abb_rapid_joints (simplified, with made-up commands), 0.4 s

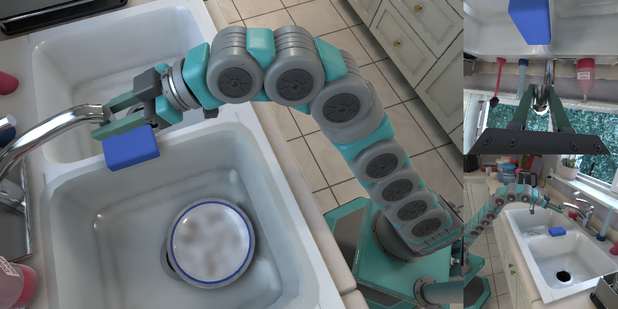R joints -49 12 15 -2 -12 27 -20, 745 206 1073, 80 42 -42, -47 88 0, 28. Torso joints 210. Camera 458 371 1496, 17 -39 -90, -94 -35 -2
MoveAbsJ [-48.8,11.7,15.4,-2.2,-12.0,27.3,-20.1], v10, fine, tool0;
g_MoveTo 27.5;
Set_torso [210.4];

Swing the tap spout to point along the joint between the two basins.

MoveAbsJ [-49.3,11.8,15.4,-2.5,-13.2,27.4,-19.4], v10, fine, tool0;
g_MoveTo 67.5;
